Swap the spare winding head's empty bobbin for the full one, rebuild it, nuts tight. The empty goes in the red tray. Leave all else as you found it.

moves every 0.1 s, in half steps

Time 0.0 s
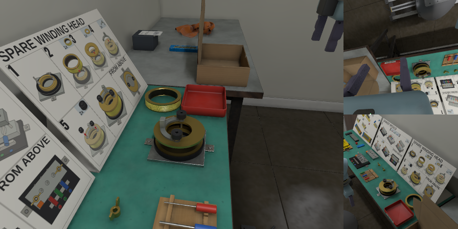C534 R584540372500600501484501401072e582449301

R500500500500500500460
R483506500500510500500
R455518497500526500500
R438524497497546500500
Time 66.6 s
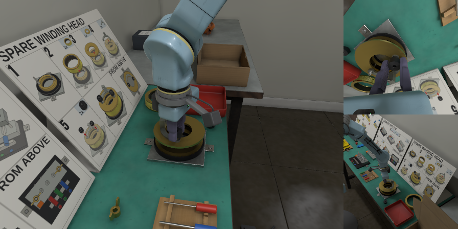C534 R501581349500600500458500409024e547467324

R511494497499390501500
R511492500499390501500
R511492503500390500500
R511492506500390500500
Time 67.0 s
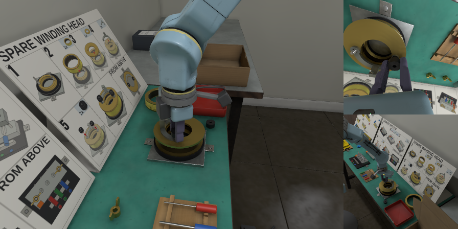C534 R503581349500600500531500405024e554468329

R510492507499390501500
R508492509499392501500
R507500510499396499500e532520533
R504502510499404499500
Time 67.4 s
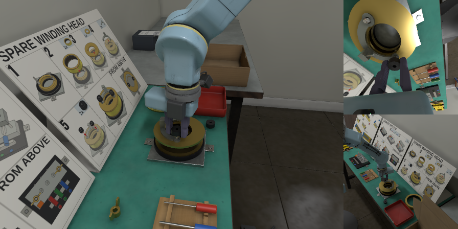C534 R505579350500600500591500459024e561471335

R503500509500418500500
R500500506500448500500
hold
R500500500500496500500
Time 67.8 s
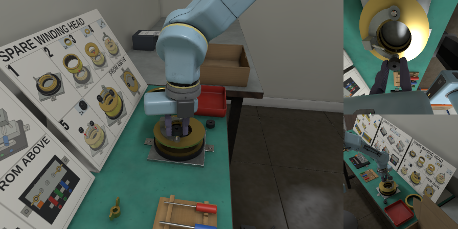C534 R506579352500600500600500509024e564473338

hold
hold
R500496500
R500488500
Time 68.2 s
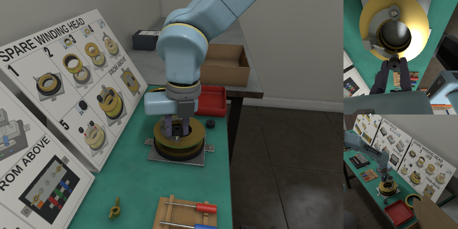C534 R506579352500600500600500509024e564473338

R501470490500512500500
R504452476500526500500
R509454452500540500500
R513472428500552500500
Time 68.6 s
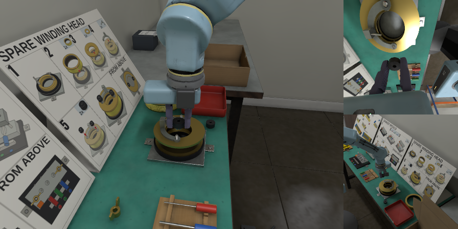C534 R507571346500600500600500491024e566466331

R513504422500556500500
R513536431499556499500
R509560449499552499500
R502572470500544500500
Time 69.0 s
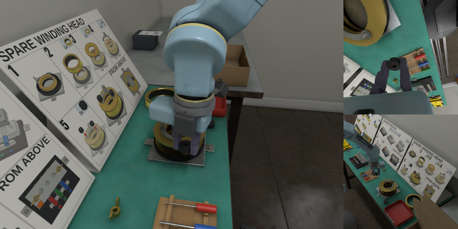C534 R509577331500600500587500451024e559463323

R499578487501530501500
R500580497
R500562500500502500500e455536525
R500542500e470526518
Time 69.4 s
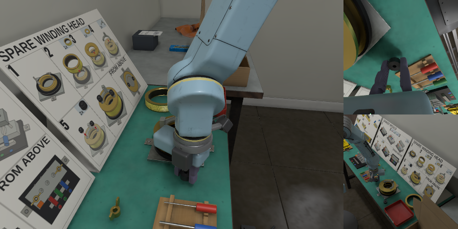C534 R509593330500600500580500440024e547470328

R500522500
hold
hold
R500502500500500500510
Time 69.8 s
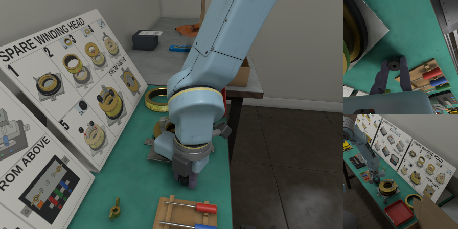C534 R509596330500600500580500440024e545472329

R500502500500500500507
hold
hold
R501498499
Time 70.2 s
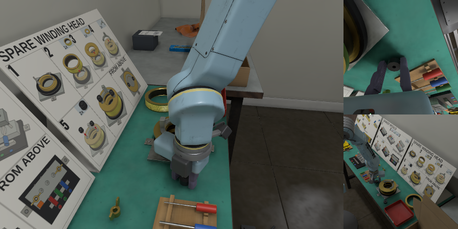C534 R509596330500600500580500440031e545472329

R504492499
R504476499
R501448499
R499424501500508500492
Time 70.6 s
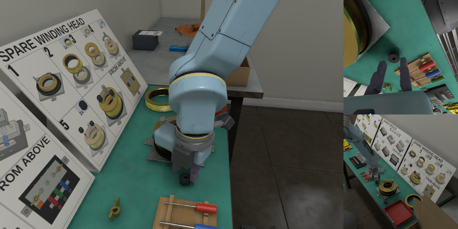C534 R510588329500600500580500439031e550468327

R493414513500532500500
R483414528500554500500
R468436554500572500500
R457458576500582500500
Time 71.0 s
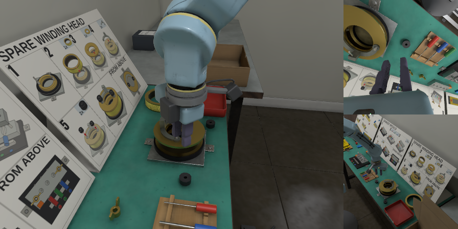C534 R506573336500600501552501414023e558461320

R453482589499584499500e477524528
R454498590500580500500
R458514586500568500500
R466530568500552500500
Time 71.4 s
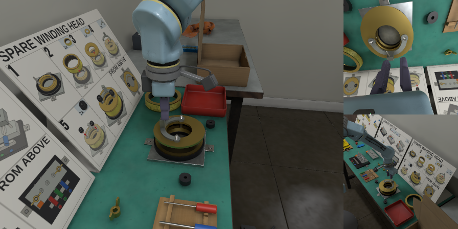C534 R495572358500600499490499401023e551468327

R483552537500526500500
R496558513
R501538504
R501516504503500500477
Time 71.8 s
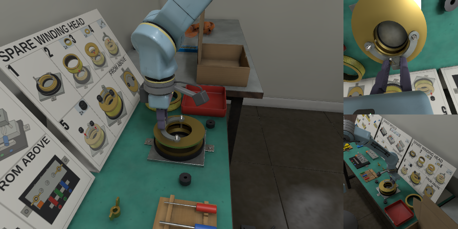C534 R494582361500600499482499402023e546474332

hold
hold
hold
hold
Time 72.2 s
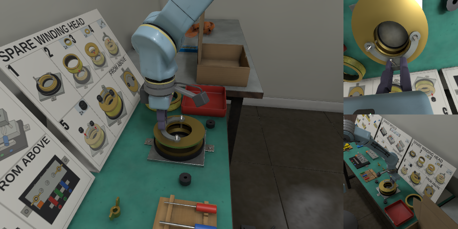C534 R494582361500600500482500402014e545475332

hold
hold
hold
R500480500
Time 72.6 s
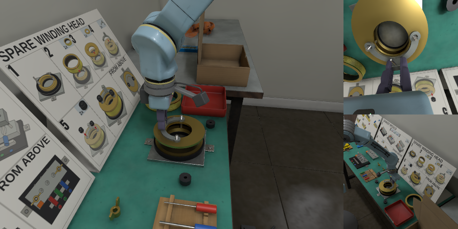C534 R494582361500600500482500402014e546474332

R497462503
R483460520
R466470537
R453486549
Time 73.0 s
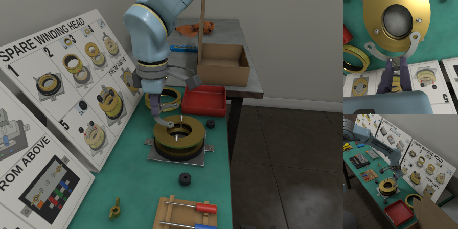C534 R489574367500600500482500402014e546474332

R444494558
R442504560
R443510559
R453528549e466562534
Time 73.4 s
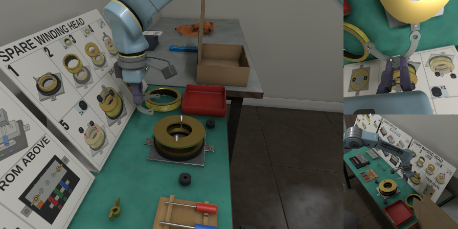C534 R477575380500600500482500402014e537485338

R464546538
R483556520
R493560504500498500500
R500558500
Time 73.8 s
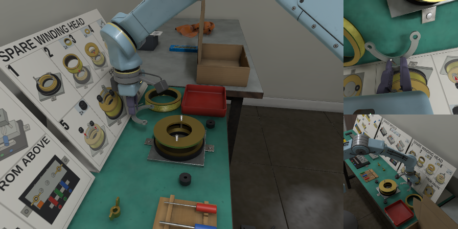C534 R473588383500600500483500401014e532496343

R500552500
R501538499
R501522499
R500510500
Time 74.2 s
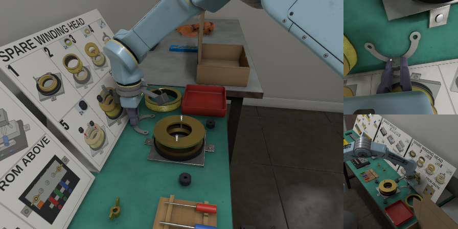C534 R473595383500600500483500401014e531500345

R500504500
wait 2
R500504500500500500510
R500504500500500500507
hold
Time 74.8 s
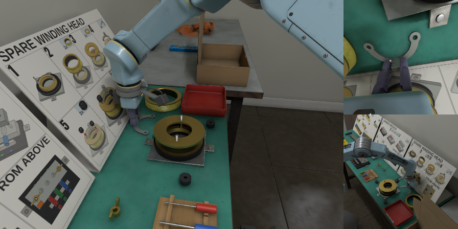C534 R473596383500600500483500401025e531501345

hold
R500496500
R500488497
R499470496
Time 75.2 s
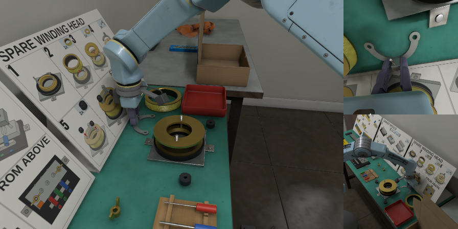C534 R473594383500600500483500401021e531500345

R499446496
R510430493500500500517
R530426487
R552442479
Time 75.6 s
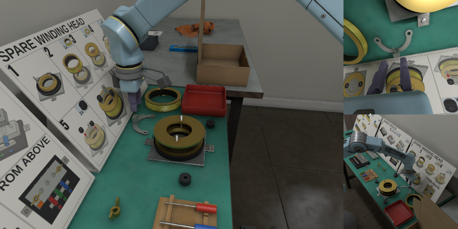C534 R475583382500600500483500401028e535490341

R572466468
R585486461e567440482
R588496461
R587506462
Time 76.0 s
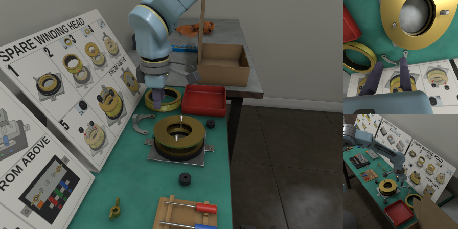C534 R494576373500600500483500401038e548477336

R575516465
R557530475
R526542489
R504540499
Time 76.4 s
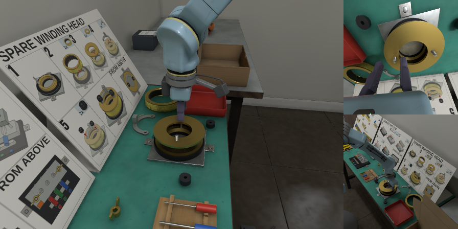C534 R506582368500600500483500401038e553474335

R500522506
R501508507
hold
hold
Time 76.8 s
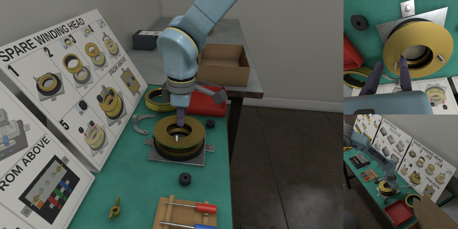C534 R506585369500600500483500401038e552476337

R500500500500502500461
hold
hold
hold
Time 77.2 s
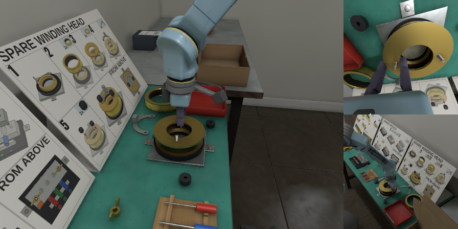C534 R506585369500600500482500402031e552476337

hold
hold
hold
hold
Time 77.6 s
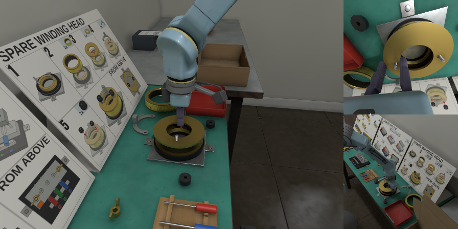C534 R506585369500600500482500402030e552476337

R500470500
R497444497
R479446479
R456464461
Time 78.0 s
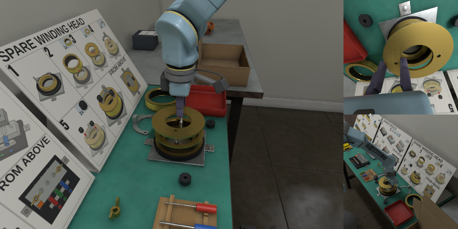C534 R504577367500600500482500402030e553471333

R440480447
R434492439
R430500434499498501500
R434506439
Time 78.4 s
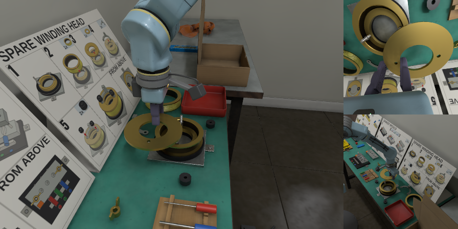C534 R489575354500600500483500401030e545470327

R445524450501500499500e452520491
R455546460504500496500e445528495
R476560479507500496500e448532498
R494560494507500496500
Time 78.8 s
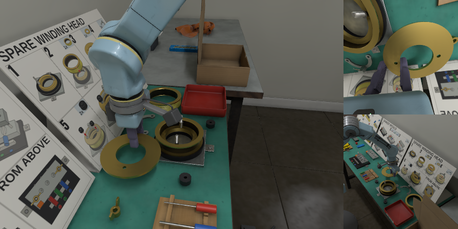C534 R480584346502600504483504402030e533476325

R503552500504500496500
R501542501
R501530501
R500520500
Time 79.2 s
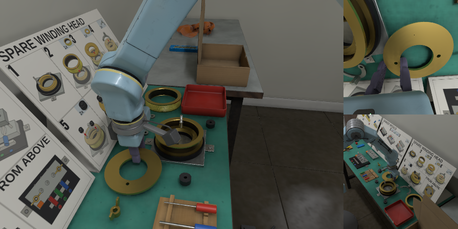C534 R480594346504600506483506402030e528481326

R499510499
hold
R500500500500500500500
hold
R500504500501500501510
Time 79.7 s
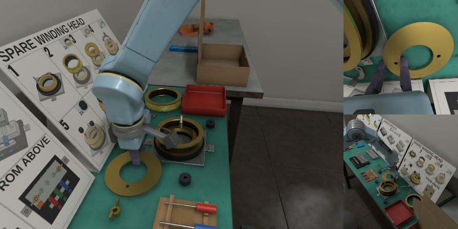C534 R480595346504600506483507402030e527482326

R503504500500500500507
hold
R500498500500500500500
hold
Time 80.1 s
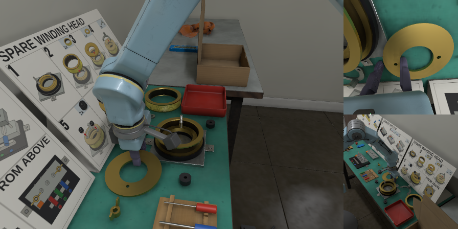C534 R480596346504600506483507402038e527482326

R499494499
R499486496
R499472496
R500460497499500501500
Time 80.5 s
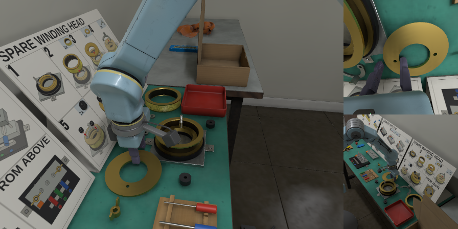C534 R480593345504600506483507402038e528480325

R500450500497500503500
R503444500493504504482
R517442506491530506500
R535446513494558506500
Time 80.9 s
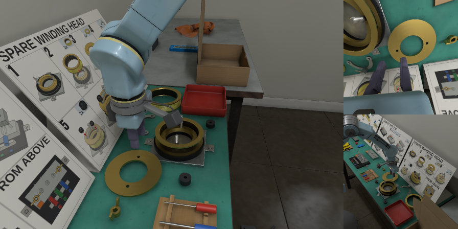C534 R481581346501600502474502404027e536473324

R554466520497580503500
R568486526499594501500e535472488
R573498529500596500500
R576500532500596500500
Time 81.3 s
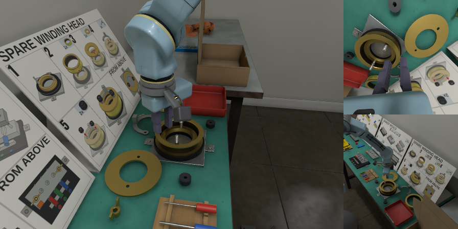C534 R495576351500600500419500441020e543466320

R576502532500600500500
R575508530499596499500
R563528525499584499500
R548546520501566499500
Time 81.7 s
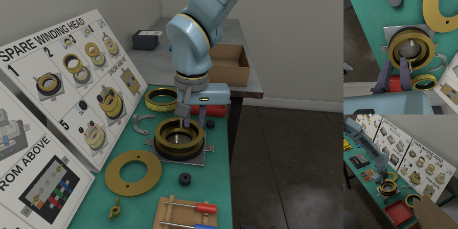C534 R511579357499600500400499509020e546464319

R527552513501536499500
R510546504500512500500
R504530499
R506514497500500500480
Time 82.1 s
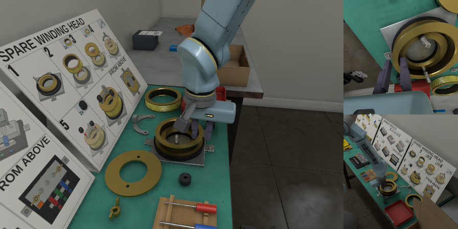C534 R515588359500600500403500525020e543469323

hold
hold
hold
hold
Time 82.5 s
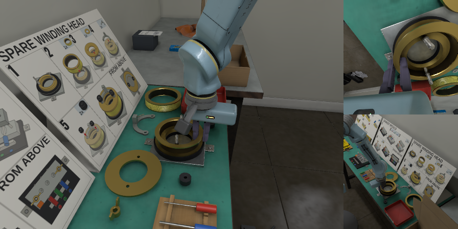C534 R516589359500600500403500525011e543469324

hold
hold
hold
R500476500
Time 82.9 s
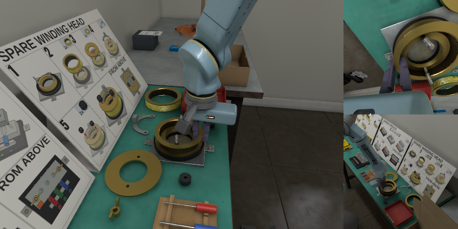C534 R516589359499600500403499525010e543469324

R500452500
R500438500
R503438506e531472475
R514450531500510500500e528484495
